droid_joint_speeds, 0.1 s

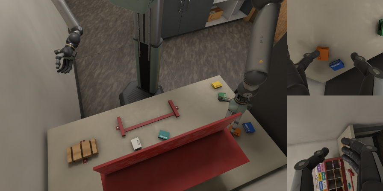R joints 35 64 -109 109 61 -9 -128, 499 -251 176, 93 33 -18, -16 -7 -98, 30, tips 0 -24 144, 23 23 146, 0 23 147, -23 23 147. L joints 55 97 -107 82 -37 1 80, 215 738 79, 0 16 -99, -100 -1 0, 74, tips 0 47 145, 23 -102 129, 0 -44 147, -23 -102 129. Torso joints 931. Base. Camera 764 523 858, -44 -30 -85, -52 85 -2

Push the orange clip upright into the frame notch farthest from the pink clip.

[-0.01, 0.01, -0.01, 0.01, 0.02, 0.01, -0.01, 0.76, 0.000, 0.000, 0.000, 0.000, 0.000, 0.000, 0.000, 0.000, 0.000, 0.000, 0.000, 0.000, -0.05, -0.50, 0.05, -0.96, -0.06, 0.46, -0.19, 0.41, 0.000, 0.000, 0.000, 0.000, 0.000, 0.000, 0.000, 0.000, 0.000, 0.000, 0.000, 0.000, 0.001, 0.000, 0.000, 0.00]
